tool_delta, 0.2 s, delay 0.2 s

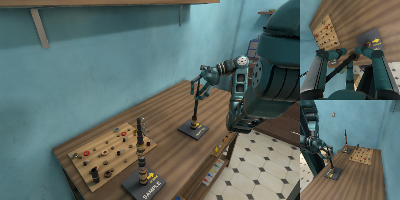R 223 395 745, -54 84 1, 82 52 -23, 27, tips 0 -19 151, 20 11 151, -21 12 152. Base. Camera 625, -2 49 87, 100 3 0

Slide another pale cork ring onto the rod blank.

R508531549500497502485t500500500i495497498m506496498 B500500500
